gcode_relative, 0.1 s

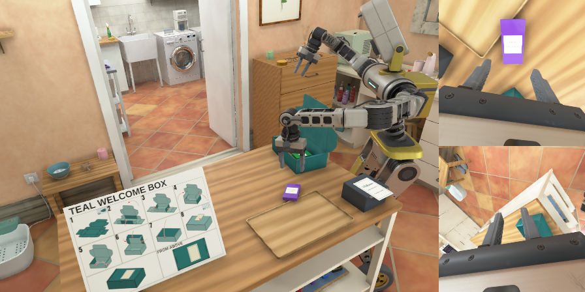R 393 -267 324, 44 7 -90, -90 0 -44, 32. L 504 337 121, -9 9 -99, 86 -50 -12, 72. Base. Camera 681 1349 800, 9 -86 -49, -100 -7 -6

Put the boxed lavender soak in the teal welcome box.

T2 G91 G1 X7.6 Y13.0 Z-9.1 A1.8 B1.6 C4.0 S72.1
